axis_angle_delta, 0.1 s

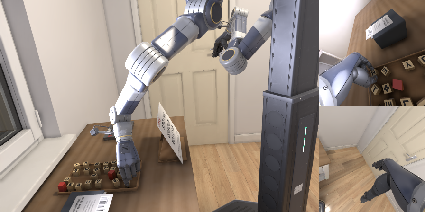R 422 -165 335, 0 0 -100, 100 0 0, 96, tips 15 -12 123, 21 106 124, 4 106 125, -13 107 122, -28 104 102. L 99 563 31, 0 0 -100, 96 -27 0, 8, tips 15 -30 124, 15 -63 126, 6 -44 74, -10 -40 66, -22 -39 60. Base. Camera -587 724 550, 85 -40 -34, -46 -88 -10

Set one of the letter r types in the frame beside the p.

right position: 0.0 0.0 0.0; rotation: 0.68 -0.73 0.01 0.1
left position: 0.0 0.0 0.0; gripper: 0.0; thumb: 0.1 -0.5 -0.1; index: 0.1 0.7 -0.2; middle: 0.0 0.0 -0.1; ring: 0.0 0.0 -0.1; little: 0.1 -0.1 -0.2
base: 0.0 0.0 0.0
